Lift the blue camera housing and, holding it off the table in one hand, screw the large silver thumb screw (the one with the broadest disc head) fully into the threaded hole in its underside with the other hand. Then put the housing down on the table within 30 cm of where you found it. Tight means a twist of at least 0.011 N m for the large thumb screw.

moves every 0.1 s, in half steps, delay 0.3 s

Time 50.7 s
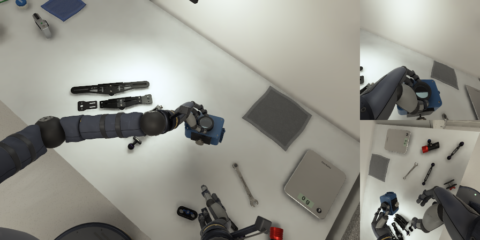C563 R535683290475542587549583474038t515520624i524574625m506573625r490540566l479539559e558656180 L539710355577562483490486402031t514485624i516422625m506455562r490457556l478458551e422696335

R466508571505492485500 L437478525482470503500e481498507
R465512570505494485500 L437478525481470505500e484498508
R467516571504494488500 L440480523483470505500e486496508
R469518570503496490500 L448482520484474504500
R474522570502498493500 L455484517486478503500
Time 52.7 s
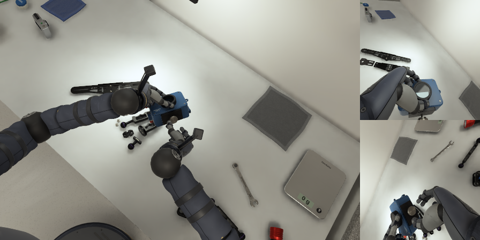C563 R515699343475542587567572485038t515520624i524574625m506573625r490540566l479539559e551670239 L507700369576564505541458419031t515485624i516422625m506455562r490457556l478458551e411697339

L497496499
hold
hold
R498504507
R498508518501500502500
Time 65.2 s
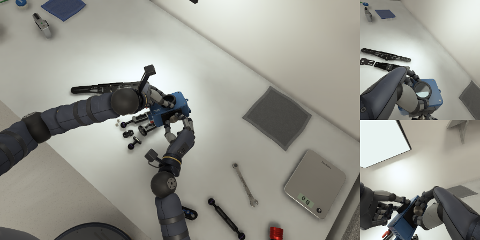C563 R514703352473541587585467542023t515527625i524564625m506565626r490542559l479541554e525714225 L507700369576565505541457420031t516484624i516421626m506455562r490457556l478458551e411697339

Rt500497500i500504500m500503500
Rt500495500i500505500m500504500
Rt500494500i500507500m500507500r500499503l500499502
Rt500496500m500505499r500499505l500499504
Rt500499500
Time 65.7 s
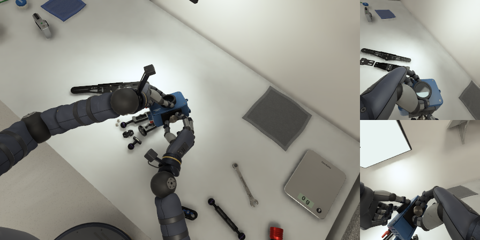C563 R514703352473541587585467542029t515524625i524567625m506568626r490542559l479541554e525714225 L507700369576564505541457420031t516484624i516421626m506455562r490457556l478458551e411697339

Rr500499504l501499503
R499498498503498492500r500500502l501499502
R500498500514482458500r500500502l500500501
R500498500525464421500l500500501
R501498497530456407500r500500501
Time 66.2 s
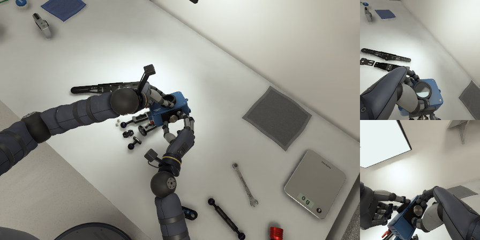C563 R514702352473541587584467542038t515520625i524573625m506573625r490540564l479539558e525714225 L507700369576564505541457420031t517484624i516421626m506455562r490457556l478458551e411697339

R499500496528456407500
R497504499528454406500e464522512
R496504500528452401500
R497500497532452400500
R499498498534450399500
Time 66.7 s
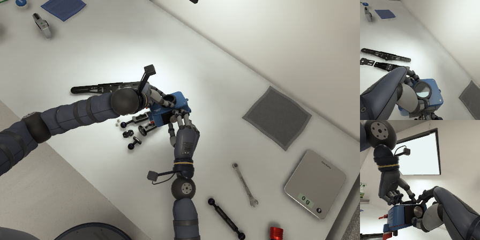C563 R514702352474541587523415547038t515520625i524573625m506574625r490540566l479539559e526715220 L507700369576564505541457420031t517484624i516421626m506455563r490457556l478458551e411697339

R499496498533450397500
R497496499531450398500
R497496499529450398500
R497496499531450398500
R499498498530450396500
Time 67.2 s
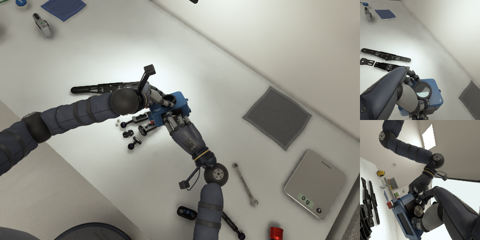C563 R514703352474541588428431511038t515520625i524573625m506574625r490540566l479539559e528709232 L507700369576564505541457420031t517484624i516421626m506455562r490457556l478458551e411697339

R499498498530452396500 Lt503465490
R499498498529452398500
R499498498529452398500
R499498498531452398500
R499498498531452398500
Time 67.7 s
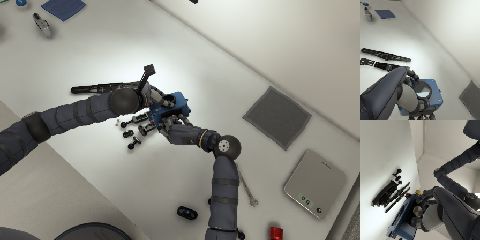C563 R514703352474541588410522463038t515520625i524573625m506574625r490540566l479539559e539689243 L507700369576564505541457420031t516484624i516421626m506455562r490457556l478458551e411697339

R499498498529452398500
R500498500530452400500t500503500i500498500m500499500e513466501
R500498500522466429500t500507500i500495500m500495500
R497498499509486469500i500495500
Rt500506500i500495500m500495500
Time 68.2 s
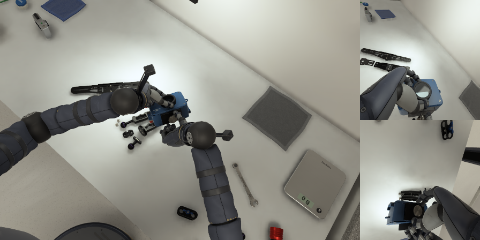C563 R514703352473541587489589455038t515520625i524573625m506574625r490540566l479539559e545675246 L507700369576564505541457420031t515484624i516421626m506455562r490457556l478458551e411697339

Rt500506500i500494500m500495500
Rt500506500i500495500m500495500
Rt500502499i500499500m501500500
Rt500505498i499498499m500499499r500500499l500500499
Rr500500498l500500498
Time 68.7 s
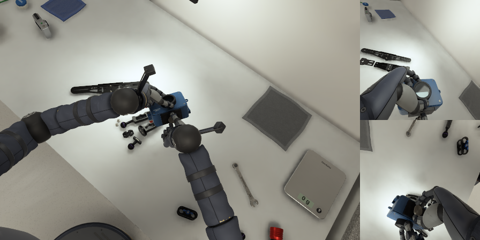C563 R514703352473541587514591461024t515528625i524566626m506567625r490540566l479539559e546673246 L507700369576564505541457420031t515484624i516421626m506455562r490457556l478458551e411697339

R500500500490514530500t501506499i499496499m500497499r500500497 Lt506465490
R499500498478534571500l501501498
R499500498471546597500
R499500498469548602500
R500500500469548602500r500501499l500500499
R500498500469548602500
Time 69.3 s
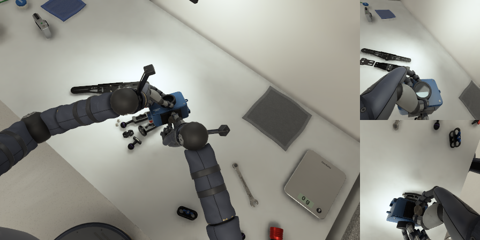C563 R514703352473541587487588454024t515528625i524566625m506567625r490540563l479539557e545675247 L507700369576564505541457420031t515484624i516421626m506455562r490457556l478458551e411697339

R498498501469548602500
R497498499471550602500
R500498500471550602500
R500498500471548602500
R500498500471548602500i500499500r500500499
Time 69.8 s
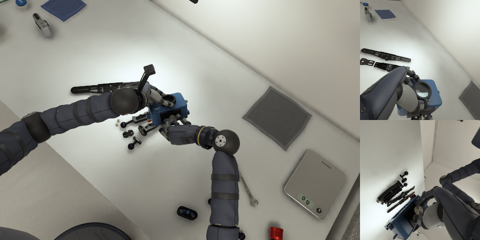C563 R513703352473542587410520462023t514528625i524565625m507568625r490541562l479540556e540687245 L507700369576564505541457420031t516484624i516421626m506455562r490457556l478458551e411697339

R497500499469550602500e447578448
R499500498469550602500
R499498498471550602500
R500498500471550602500
R500498500472548599500
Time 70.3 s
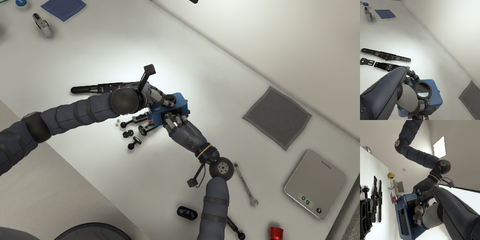C563 R514703352473542587429431512023t514528625i524565626m507568625r490541561l479540556e530706233 L507700369576565505541457420031t517484624i516422626m506455562r490457556l478458551e411697339

R500496500473546596500
R499496498472546594500t503506499i499496499
R500496500472546594500
R500500500469548598500
R494500500474538581500i499496499
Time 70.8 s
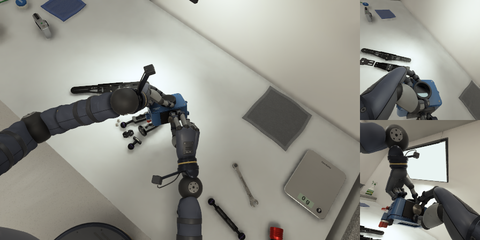C563 R514702352473541587522415547023t513528625i525567626m506565625r490541561l479540556e524715221 L507700369576564505541457420031t517484624i516421626m506455562r490457556l478458551e411697339

R491498499484520543500 Lt502465489
R496494501496506512500
hold
R498494501
R496494501t503502500i500498500
